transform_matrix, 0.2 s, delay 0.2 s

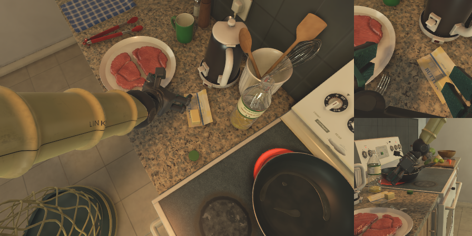R 677 -588 120, 69 -14 -71, -35 -93 -15, 112. Camera 367 -698 664, 37 12 -92, 23 -97 -3
matrix: 0.639 -0.347 0.686 0.677 -0.353 -0.925 -0.140 -0.588 0.683 -0.153 -0.714 0.120; gripper: 0.112

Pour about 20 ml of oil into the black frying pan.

matrix: 0.452 -0.427 0.783 0.642 -0.303 -0.899 -0.316 -0.679 0.839 -0.094 -0.536 0.124
